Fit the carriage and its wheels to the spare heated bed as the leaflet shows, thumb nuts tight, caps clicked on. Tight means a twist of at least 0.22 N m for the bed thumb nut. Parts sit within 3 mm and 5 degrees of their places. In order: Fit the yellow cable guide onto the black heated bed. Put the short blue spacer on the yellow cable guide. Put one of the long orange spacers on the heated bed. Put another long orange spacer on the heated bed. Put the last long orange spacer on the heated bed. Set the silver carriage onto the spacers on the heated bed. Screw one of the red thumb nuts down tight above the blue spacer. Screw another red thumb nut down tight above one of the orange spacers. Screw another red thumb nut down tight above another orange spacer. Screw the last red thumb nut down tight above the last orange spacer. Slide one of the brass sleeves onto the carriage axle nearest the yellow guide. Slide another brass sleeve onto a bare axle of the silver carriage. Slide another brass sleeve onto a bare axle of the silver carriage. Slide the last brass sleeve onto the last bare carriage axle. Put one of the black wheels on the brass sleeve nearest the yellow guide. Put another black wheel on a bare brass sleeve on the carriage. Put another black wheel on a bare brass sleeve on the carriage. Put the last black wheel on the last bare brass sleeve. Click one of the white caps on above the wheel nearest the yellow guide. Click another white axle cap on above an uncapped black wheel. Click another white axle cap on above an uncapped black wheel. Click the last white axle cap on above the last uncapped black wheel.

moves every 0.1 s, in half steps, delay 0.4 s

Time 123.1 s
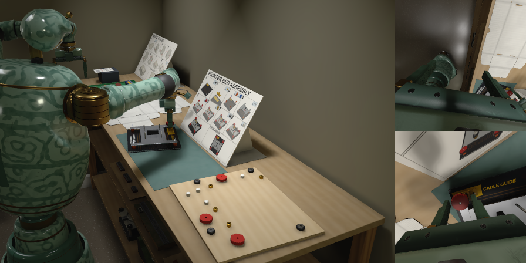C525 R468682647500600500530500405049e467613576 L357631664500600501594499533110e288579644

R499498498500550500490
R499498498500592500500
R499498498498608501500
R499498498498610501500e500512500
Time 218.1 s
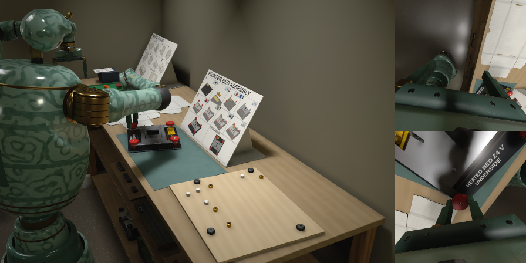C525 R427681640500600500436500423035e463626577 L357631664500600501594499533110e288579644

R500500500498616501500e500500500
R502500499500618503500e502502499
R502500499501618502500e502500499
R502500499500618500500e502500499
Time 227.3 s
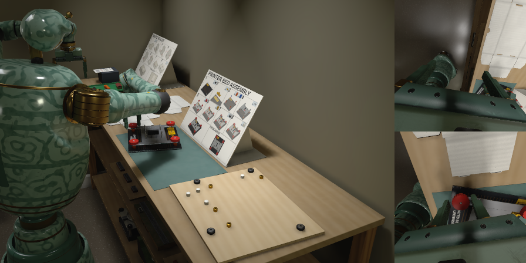C525 R427682640500600500572500570049e463627577 L357631664500600501594499533110e288579644

R500498500500386500500
R500498500500386500500
R499500498500386500500
R499498498500386500500
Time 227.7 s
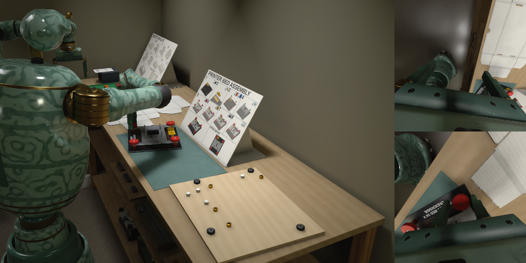C525 R427682640500600500493500600049e464621578 L357631664500600501594499533110e288579644

R500498500500384500500
R500498500501384502500
R499498498501386502500
R500500497500386500500
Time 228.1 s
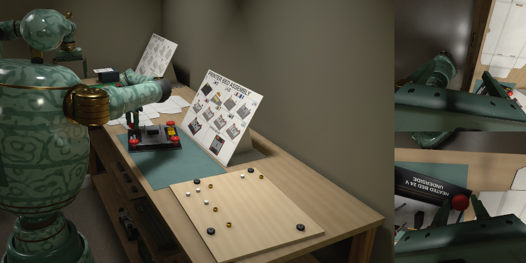C525 R427682640500600500420500560049e463616578 L357631664500600501594499533110e288579644

R499500498500384500500
R500498500500384500500e498492501
R500498500500386500500
R502498499501386502500
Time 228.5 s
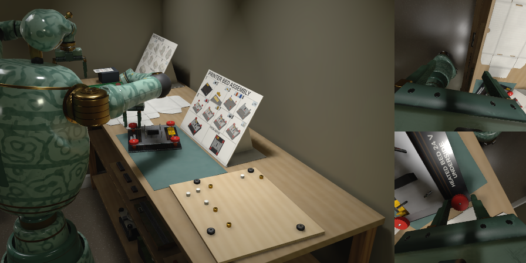C525 R427682640500600500402500478049e463612579 L357631664500600501594499533110e288579644

R499498498501386502500
R499500498500386500500
R500498500502384499500
R502498499500384500500
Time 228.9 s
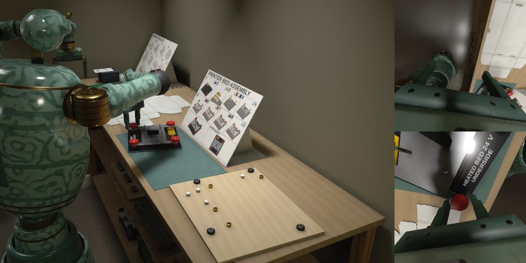C525 R427681640500600500453500412049e463610579 L357631664500600501594499533110e288580644

R500498497500386500500
R500500500500386500500
R499500498500394500460
R499500498500432500460
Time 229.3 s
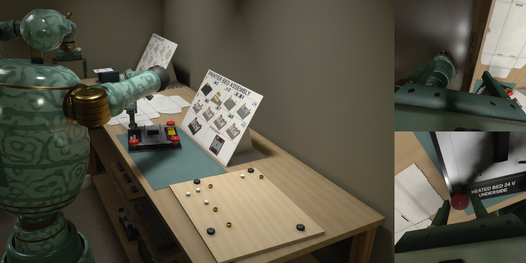C525 R427681640500600500537500407049e462607580 L357631664500600501594499533110e288580644

R500498500500476500460
hold
R500498500500508500500
R500498500500548500500
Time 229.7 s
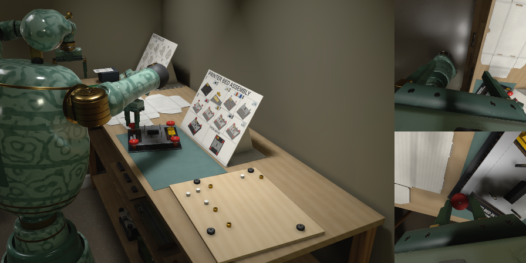C525 R427682640500600500589500454035e461605580 L357631664500600501594499533110e288580644

R500498500500592500500
R500498500500612500500
R502498499500616500500
R502498499500616500500e506516498
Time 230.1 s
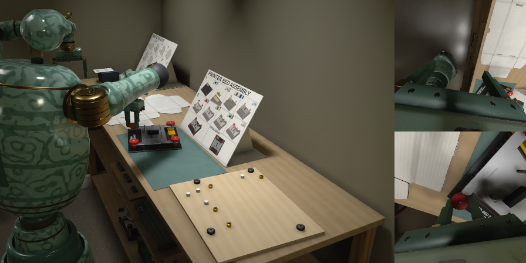C525 R427682640500600500582500443035e461605580 L357631664500600501594499533110e288580644

R502498499500616500500
R502498496500616500500
R502498496500616500500
R502498496500616500500
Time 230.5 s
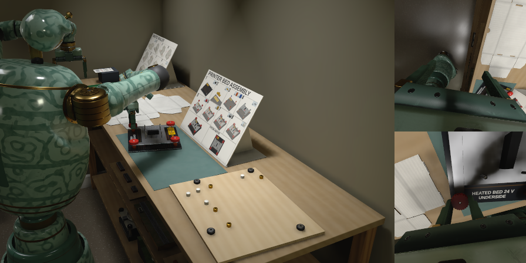C525 R427682640500600500511500401035e462607580 L357631664500600501594499534110e288580644

R502498496500616500500
R502498496498616501500
R499496496498616501500
R499496496498616501500
